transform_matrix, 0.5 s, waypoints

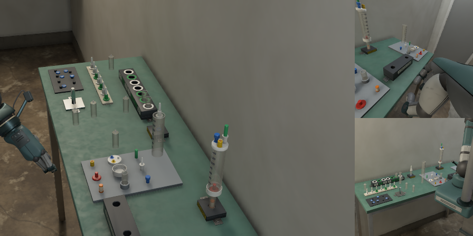R 317 -364 138, 50 -2 -87, -4 -100 0, 14, tips 17 27 106, 17 67 108, 6 43 74. Base. Camera -1 -1361 980, 49 67 -56, 83 -55 6
matrix: 0.866 -0.043 0.499 0.317 -0.038 -0.999 -0.019 -0.364 0.499 -0.002 -0.866 0.138; gripper: 0.014; thumb: 0.017 0.027 0.106; index: 0.017 0.067 0.108; middle: 0.006 0.043 0.074
base: 0.000 0.000 0.000

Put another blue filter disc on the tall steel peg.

matrix: 0.866 -0.044 0.498 0.318 -0.039 -0.999 -0.021 -0.364 0.499 -0.002 -0.867 0.137; gripper: 0.013
base: 0.000 0.000 0.309
